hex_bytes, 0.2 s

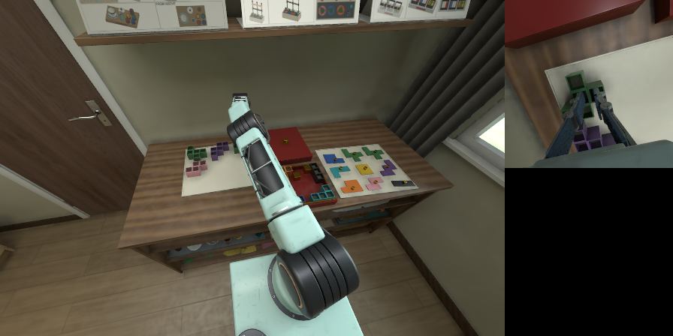R -57 670 730, -1 100 1, 19 1 -98, 22. Base. Camera 734, 0 77 64, 100 0 0

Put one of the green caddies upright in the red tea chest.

7FD80882E800800800D72800800800
